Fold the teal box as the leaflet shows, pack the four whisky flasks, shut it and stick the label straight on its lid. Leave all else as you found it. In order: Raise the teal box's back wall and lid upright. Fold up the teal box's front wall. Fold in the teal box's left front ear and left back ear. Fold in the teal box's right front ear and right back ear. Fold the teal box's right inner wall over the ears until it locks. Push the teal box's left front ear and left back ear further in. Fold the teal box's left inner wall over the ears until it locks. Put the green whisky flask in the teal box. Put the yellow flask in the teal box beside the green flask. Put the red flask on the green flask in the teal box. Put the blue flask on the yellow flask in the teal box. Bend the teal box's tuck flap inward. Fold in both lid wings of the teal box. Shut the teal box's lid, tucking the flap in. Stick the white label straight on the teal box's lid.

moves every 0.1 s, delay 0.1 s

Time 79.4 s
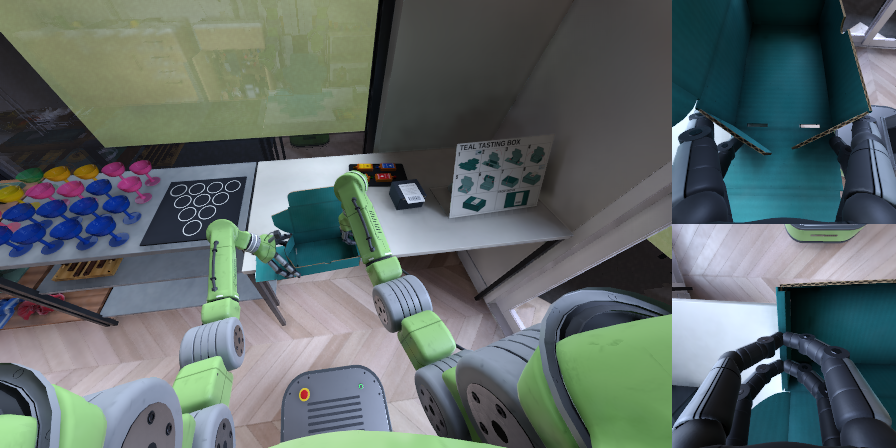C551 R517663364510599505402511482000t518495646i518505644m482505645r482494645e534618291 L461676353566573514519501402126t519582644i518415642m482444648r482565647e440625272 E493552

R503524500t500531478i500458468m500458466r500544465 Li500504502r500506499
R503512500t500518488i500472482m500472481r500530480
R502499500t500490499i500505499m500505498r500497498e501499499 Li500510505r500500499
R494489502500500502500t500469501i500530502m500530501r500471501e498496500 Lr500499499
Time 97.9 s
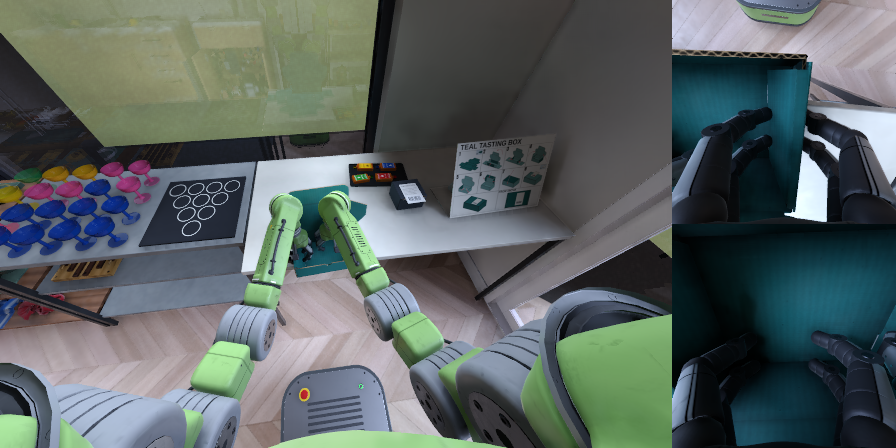C552 R497679368496598517402499482060t519463646i518538647m482538647r482462646e530625288 L466677352500600500402500480026t518521647i518479646m482479646r482522646e455624277 E493552

L499502500r500499501
Rt499493502 Li500501501
Lt500494498i500509498m500509498r500492498
Lt500480492i500527488m500528488r500473488
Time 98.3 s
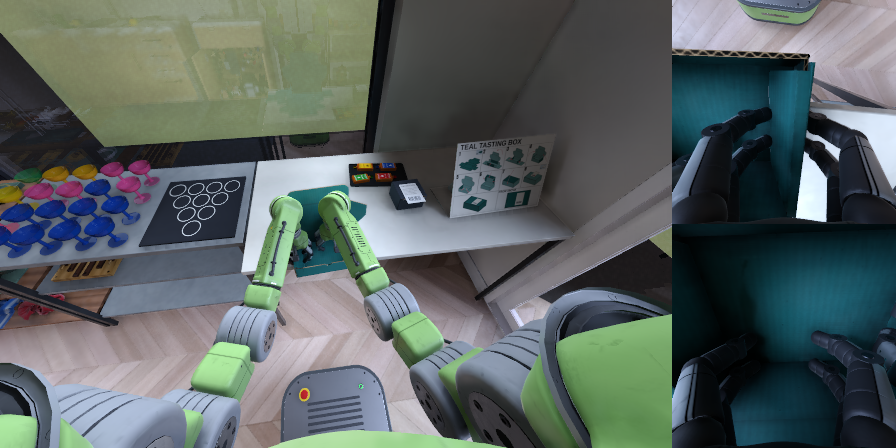C552 R496679368496598517402499482060t518463646i518538646m482538647r482462646e530625288 L466678352500600500402500480026t518521647i518479647m482479647r482522647e455625277 E493552

L498502501t500469484i500542474m500542475r500458475
L498501501t500466481i500544471m500544471r500455470
L501498502t500470483i500532479m500532479r500459472
Rt500495500 L501497502i500531481
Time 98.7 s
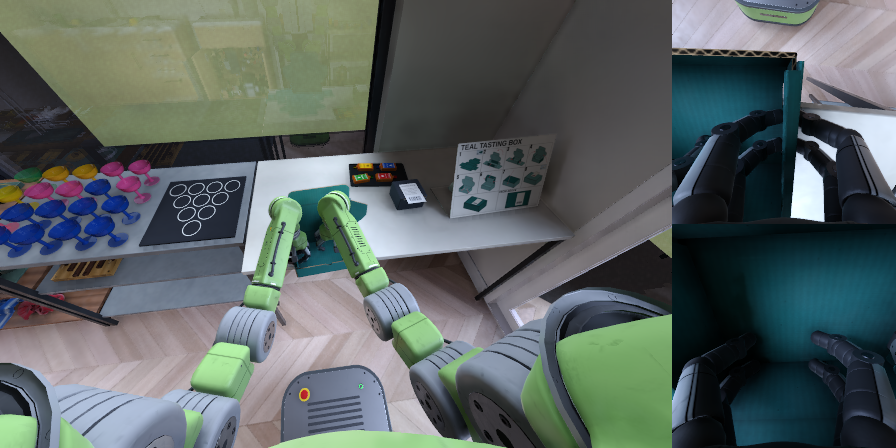C552 R497679368497599517402500482061t518461647i518538646m482538647r482462646e530625288 L465679351500600500402500480002t518512644i518494641m482494641r482512644e455625276 E493552

L500497502r500461473
Rt500496500 Li500532479
R501517496 L500498501
R502510496t500496501
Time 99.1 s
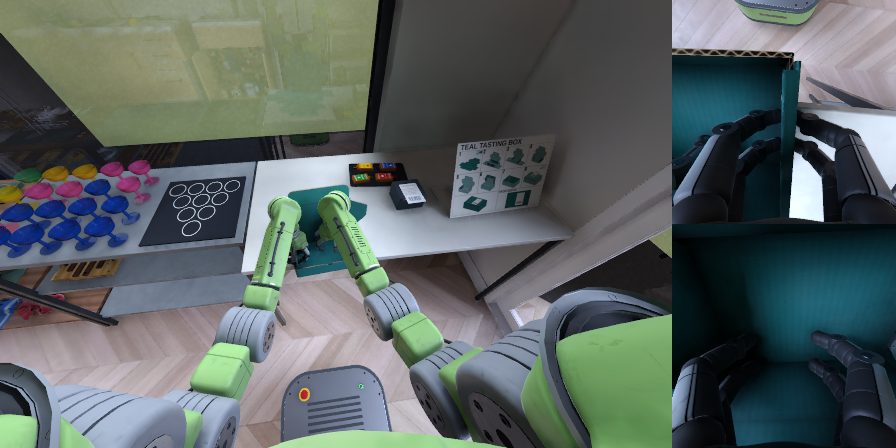C552 R497679368496599517402499482061t518461646i518538646m482538647r482462646e530625287 L464679351500600499402500480002t518511644i518493642m482493642r482511644e455625276 E493552

R503502496500499499500 L499498501
R503492496t500497501
R503482495501499499500t500507499i500490499m500491499r500509499
R504470489499499499500t500521496i500461494m500473494r500527494
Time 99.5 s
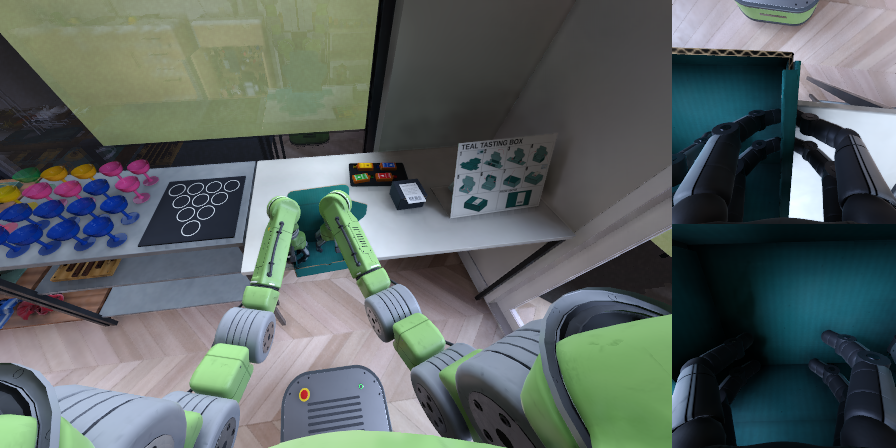C552 R498678365496599516402499481079t518458647i518553648m482538647r482462646e531625285 L464678351500600500402500480002t519511644i518493642m482492642r482511644e455625274 E493552

R506464483496499499500t500533490i500444483m500457484r500543484
R508461480495500498500t500496500i500510499m500509501r500490501
R509462482494500498500t500484503i500523504m500524505 L500500501
R511475494495501499500t500481504i500524506m500528507r500472507 L500500507500501500500
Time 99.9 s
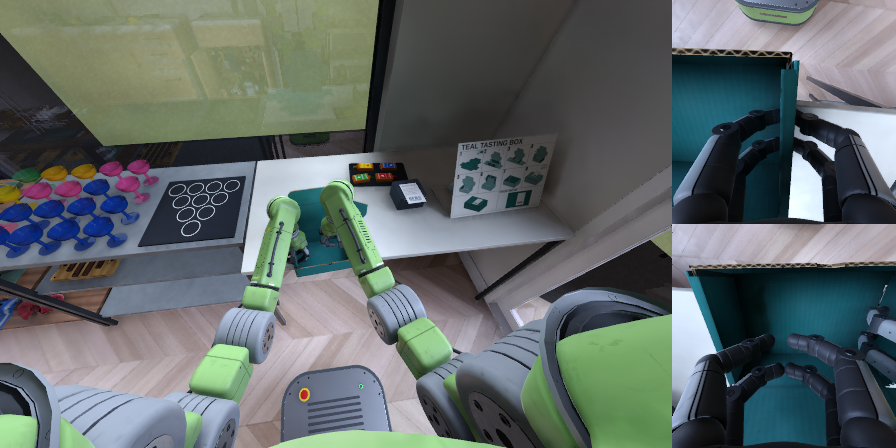C552 R500663360498599512402500480014t518482642i518512640m482508639r482492639e531620284 L464678351500600500402500480002t519511644i518492642m482492642r482511644e455625274 E493552

R514490506496502499500t500500501i500499501m500506502r500495502 L500500513500502500500
R516497511496503499500t500500501i500498500m500503500r500497500 L501499516500503500500
R516497512497503500500t500497500i500502500m500503500r500497500 L501500516500503500500
R515496511497503500500i500504500 L501500515501502500500
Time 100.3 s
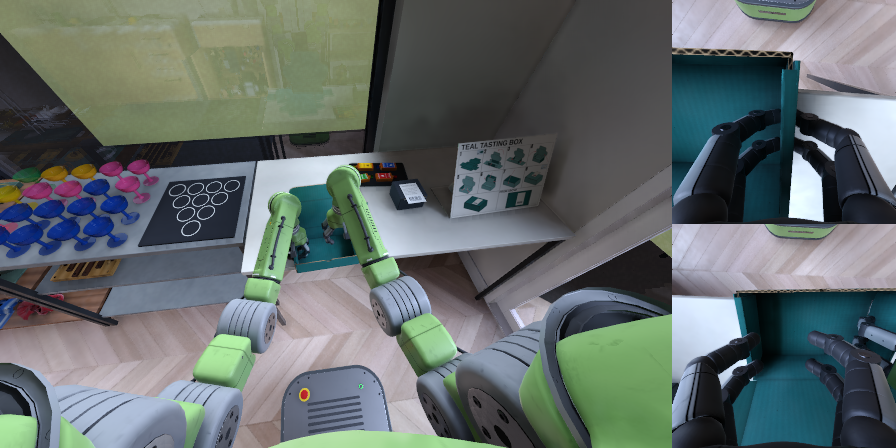C552 R506656360499600506402500482051t518467646i518534647m482534647r482467646e532615287 L464678355500600499401500483002t519511644i518493642m482492642r482511644e455623280 E493552

R516496510497503499500t500497500m500503500 L500499514501502500500
R515496510498502499500 L500499514501503499500t500473483i500532479m500532480r500462472
R514497510498502499500 L500499514501503500500
R509498506 L500499509
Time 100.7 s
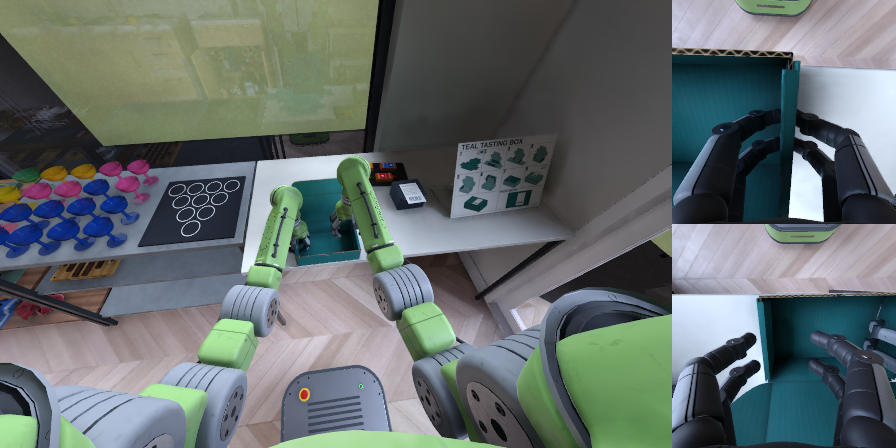C552 R512655365500600501401500486060t518462647i518537646m482538646r482463646e534611292 L464678362500600499401500487002t519511644i518492642m482492642r482511644e455620286 E493552

R503499502500501500500
hold
hold
hold
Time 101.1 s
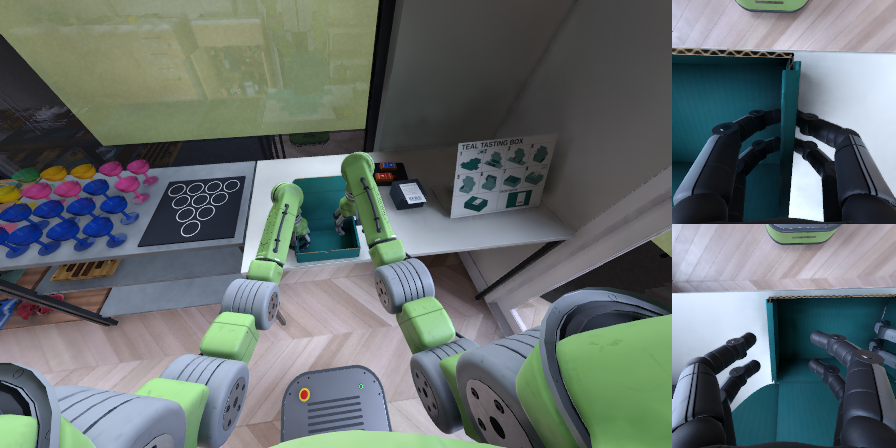C552 R514655367500600500401500488060t518462647i518538646m482538647r482463646e534610294 L464678365500600500401500488002t519511644i518492642m482492642r482511644e456619288 E493552

hold
R500499498 L500500498
R500499497 L500499497
R500499497
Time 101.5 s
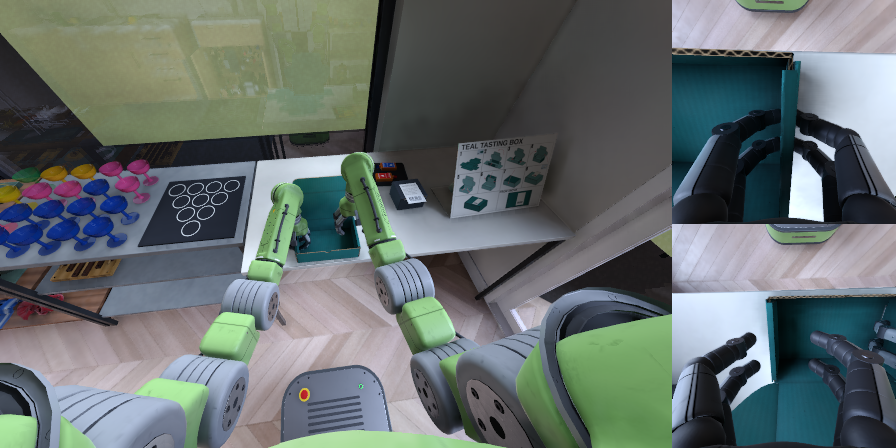C552 R514655367500600500401500488060t518462647i518538646m482538647r482463646e534610294 L464678365500600500401500488002t519511644i518492642m482492642r482511644e456619288 E493552

Li500532480m500531481r500461471
hold
hold
B501501500
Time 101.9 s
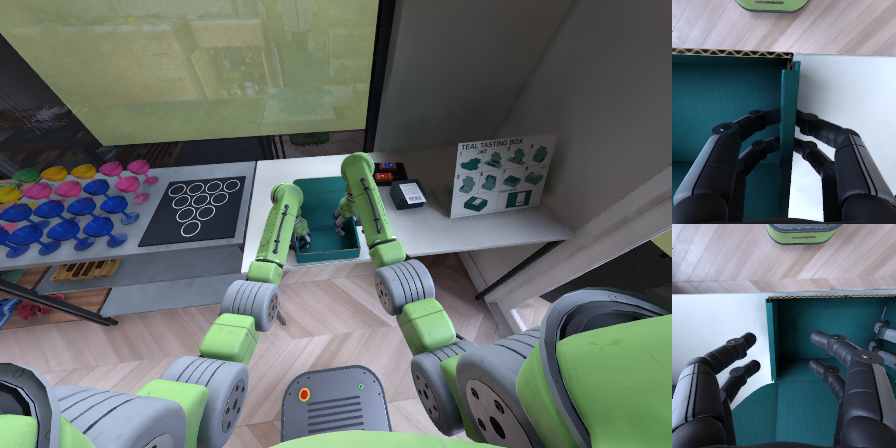C552 R514654366500600500401500488060t518462647i518538646m482538647r482463646e534610294 L464678364500600500401500488002t519511644i518492642m482492642r482511644e456619287 E493552

B507504500
B517508500
B527512500
B536516500
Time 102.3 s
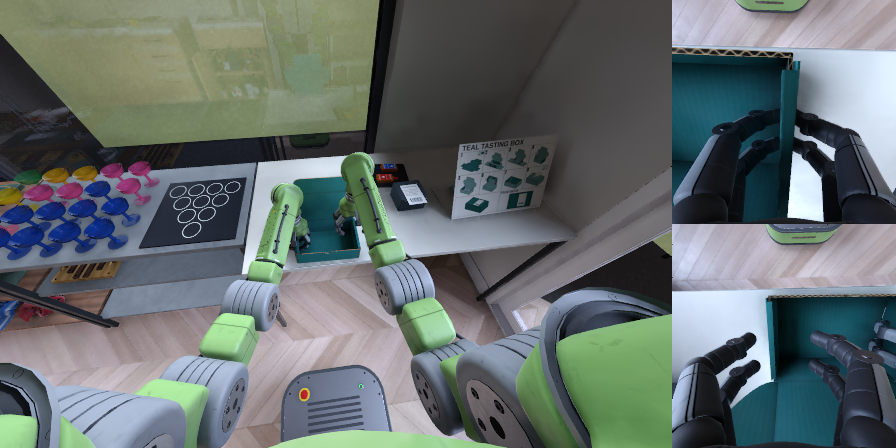C552 R514654367500600501401500488060t518462647i518538646m482538647r482463646e533610296 L464678365499600500401499488002t519511644i518492642m482492642r482510644e455619290 E493552

B543519500
B547521499
B548521499
B548521500
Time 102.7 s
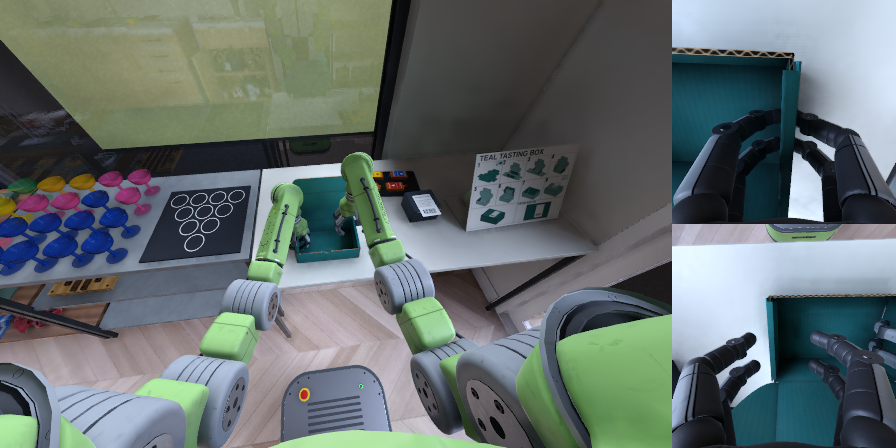C552 R514655367500600500401500488060t518462647i518538646m482538646r482463646e534610294 L464679365500600500401500488002t519511644i518492642m482492642r482510644e456619288 E493552

B546521500
B542519500
B536516500
B528512500
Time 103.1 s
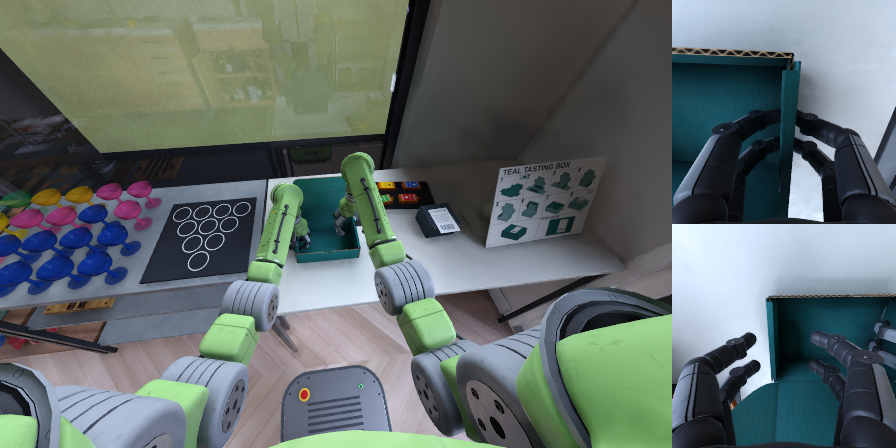C552 R515655366500600500401500488060t518462647i518538646m482538646r482463646e535610293 L464678364500600500401500488002t519511644i518492642m482492642r482510644e456619287 E493552

L501498498500500500500 B518508500
L502498497 B508504500
Lt500472482r500461469
hold
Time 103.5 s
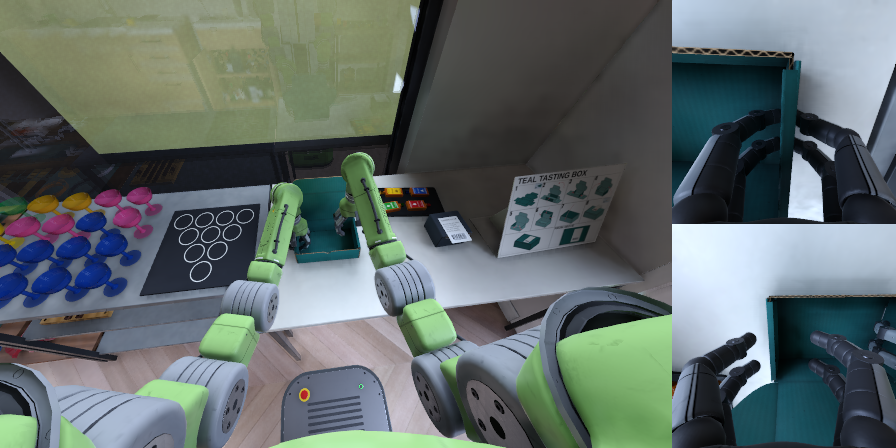C552 R515655365500600500401500488060t518462647i518538646m482538646r482463646e535610292 L465678363500600499401500488002t518511644i518492642m482492642r482510643e456619286 E493552

hold
hold
hold
hold
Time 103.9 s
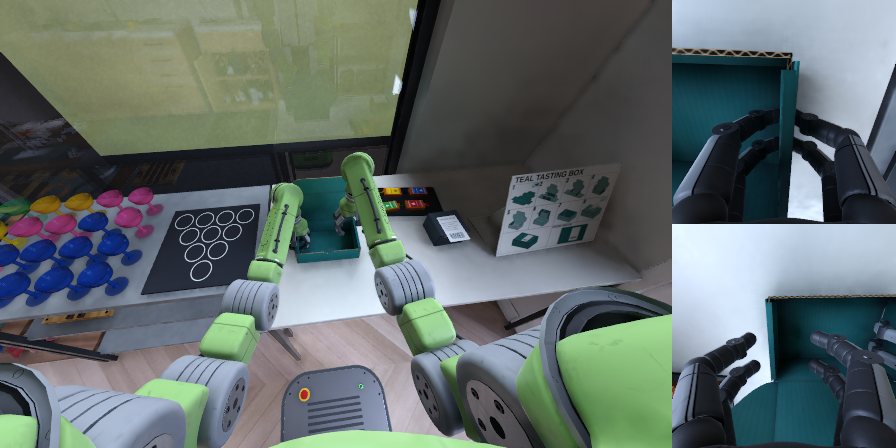C552 R514654367500600500401500488060t518462647i518538646m482538646r482463646e534610294 L464678365500600500401500488002t518511644i518492642m482492643r482510643e455619288 E493552

hold
hold
hold
R522499495500514500500 L500500500t500476485i500528484m500527485r500465475
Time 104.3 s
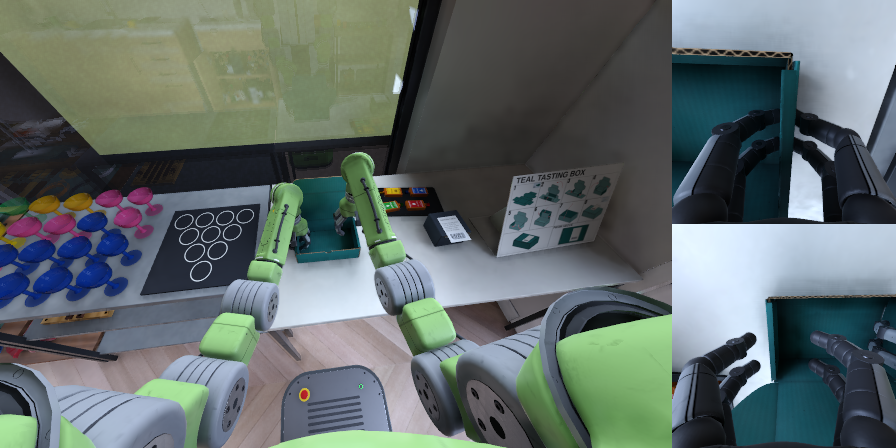C552 R514654366500600500401500488060t518462647i518538646m482538646r482463646e535610294 L464678364500600500401500488002t518511644i518492642m482492643r482510643e456619288 E493552

R543500491500528500500 L500500501500501500500t500489495i500513495m500512495r500484492
R549500490500534500500 L500500501501501500500t500501500i500500501m500501500r500500501
R543499492500534500500 Lt500501500i500499500m500499500r500501500
R531499497500533500500 Lt500501500i500499500m500499500r500501500
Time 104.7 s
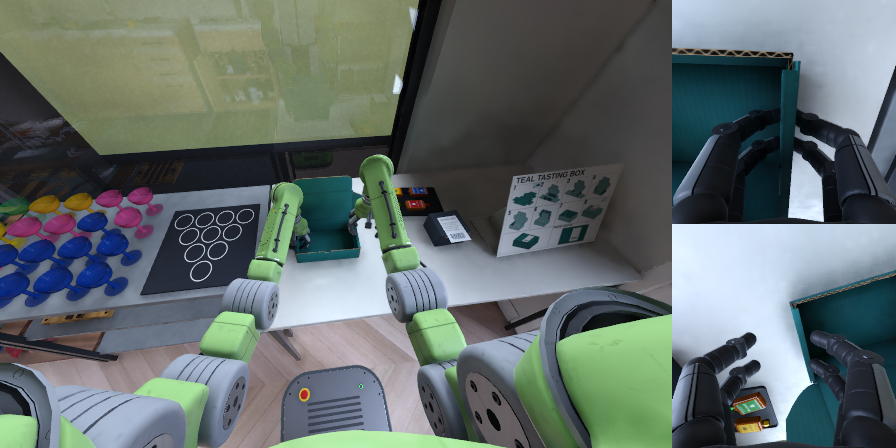C552 R529654364500600500402500522060t518462647i518538646m482538647r482463646e541610289 L464678365500600500401500489004t518512644i518491643m482491643r482512644e456619288 E493552

R519499502500533500500 Lt500501500i500498500m500498500r500501499
R513499504499533500500 Lt500504500i500495500m500495500r500504500
R512498504500533499500 L499498499t500508501i500490502m500490502r500508501
R513498503500533499500 L500487499i500489503m500489503r500508502
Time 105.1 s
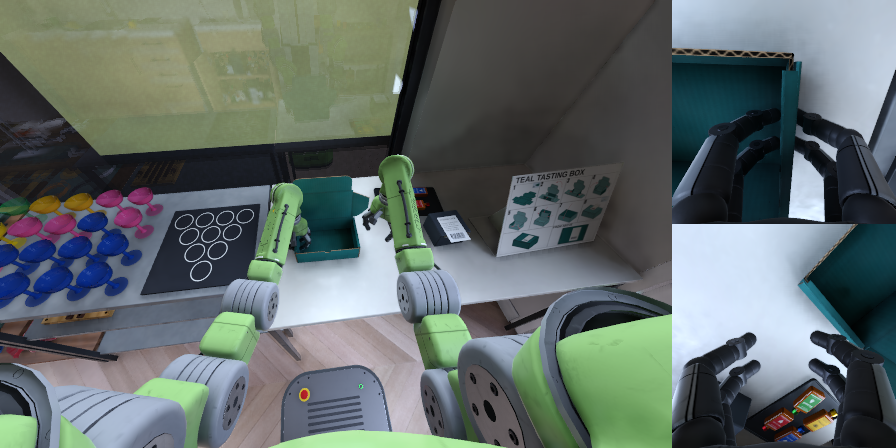C552 R539654364500600500426500567060t518462647i518538646m482538647r482463646e545608289 L464679365500600500401500489010t518515644i518488644m482488643r482514644e455619288 E493552

R513498503500533500500e505497506 L500475499t500505502
R513498503500533500500 L500471498r500503501
R513499502501531500500 L500471498499500501500
R507499501501519500500 L499470499499500506500t500501500
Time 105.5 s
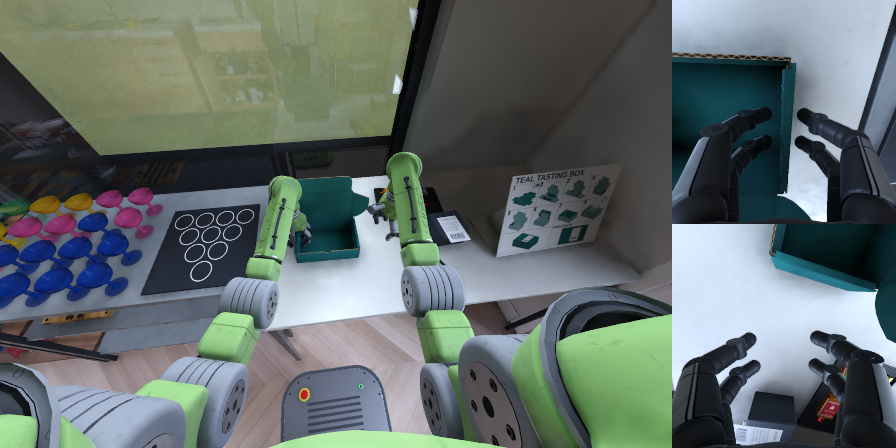C552 R545654366500600499468501595060t518462647i518538646m482538647r482463646e547606290 L464670365500600501401500489028t519522646i518478646m482478646r482522646e455617288 E493552

R502499500500507500500 L499471500499500510500
L499483499499500508500r500501500
L499494499i500499500
L500499499
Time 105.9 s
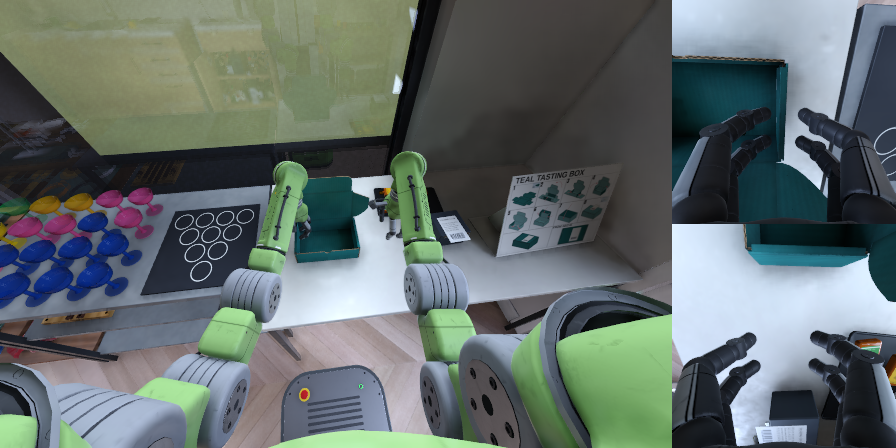C552 R547654367500600500485500599060t518462647i518538646m482538647r482463646e547604290 L463660365490599499401490489029t519523646i518478646m482477646r482522646e458611290 E493552

hold
hold
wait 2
R500499499
hold
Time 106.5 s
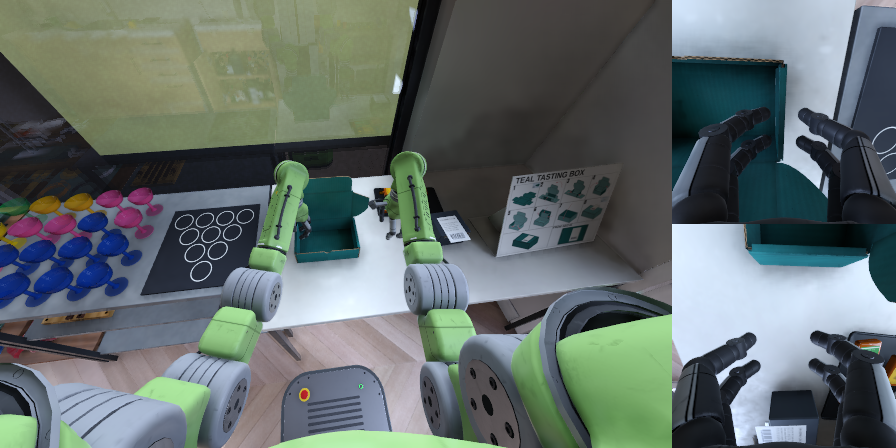C552 R547654367500600500485500599060t518462647i518538646m482538647r482463646e547605290 L463660365489599499401489489030t519523646i518477647m482477646r482523646e458611290 E493552

hold
L500500499t500496500i500505500m500504500r500496500
L500501499
L499501499t500496500i500505500m500504500r500496500
L499501499t500496500i500505500m500504500r500496500
L499501499500501500500t500496500i500505500m500504500r500496500
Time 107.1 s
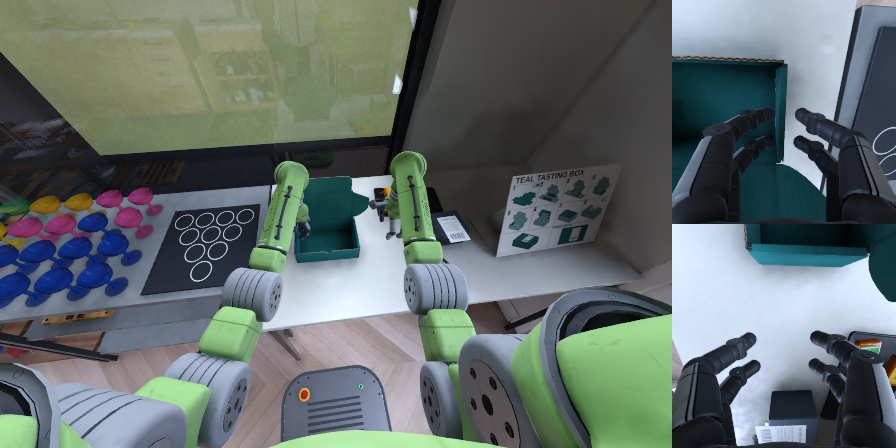C552 R547654367500600500485500599060t518462647i518538646m482538647r482463646e547604290 L463660365489599499401489489022t519519646i518481647m482481646r482519646e458611290 E493552

Lt500496500i500505500m500504500r500496500
L500500499t500496500i500505500m500504500r500496500
L500501498t500496500i500505500m500504500r500496500
L499502498t500496500i500505500m500504500r500496500
